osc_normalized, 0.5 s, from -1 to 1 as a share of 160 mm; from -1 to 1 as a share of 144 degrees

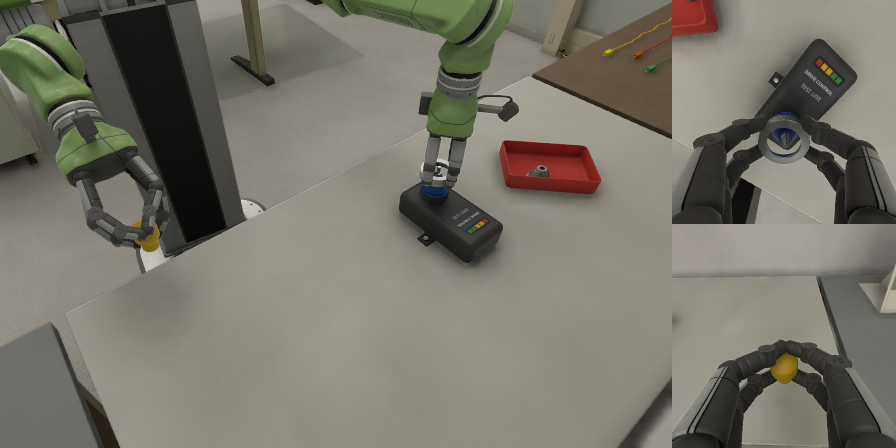R 556 -128 942, 79 16 -59, 19 -98 0, 0, tips 20 -2 144, 18 7 146, -18 14 146, -18 -14 146. L 594 331 886, 0 0 -100, 73 -69 0, 33, tips 19 24 145, 18 -25 145, -18 -30 146, -18 30 146. Base. Camera 1012 -98 1354, -61 33 -72, 49 87 -1

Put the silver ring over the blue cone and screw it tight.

[0.000, 0.000, 0.000, 0.000, 0.000, 0.000, 1.00, 0.000, 0.000, 0.000, 0.000, 0.000, 0.000, 0.000, 0.000, 0.000, 0.000, 0.000, 0.000, -0.003, -0.008, -0.001, 0.000, 0.000, 0.000, 0.71, 0.000, 0.000, 0.000, 0.000, 0.000, 0.000, 0.000, 0.000, 0.000, 0.000, 0.000, 0.000, 0.000, 0.000, 0.000]
